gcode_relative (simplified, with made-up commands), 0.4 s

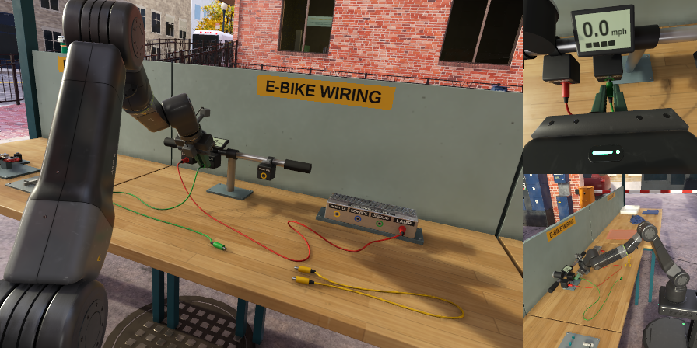R 740 189 915, 59 -1 -80, -1 -100 1, 11. Base. Camera -145 -336 1208, 90 33 -30, 37 -93 9

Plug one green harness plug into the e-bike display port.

G91 G1 X9.9 Y-0.7 Z1.3 A0.0 B-0.1 C0.0 S0.4
M100 (base) -0.4 0.0 0.0
